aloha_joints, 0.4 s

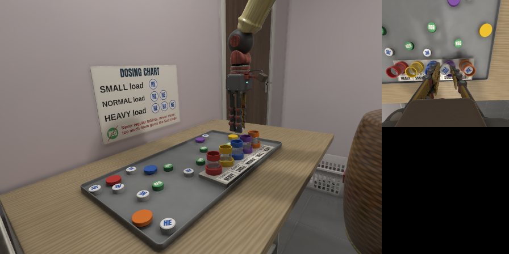R joints -8 11 35 102 0 31 2, 516 67 121, 1 0 -100, 9 -100 0, 30. Torso joints 301. Camera 108 681 316, 71 -66 -26, -69 -72 -5
[-0.133, 0.185, 0.610, 1.789, 0.008, 0.544, 0.034, 0.23, 0.301]

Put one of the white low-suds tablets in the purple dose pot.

[-0.107, 0.163, 0.626, 1.825, -0.004, 0.523, 0.018, 0.19, 0.301]
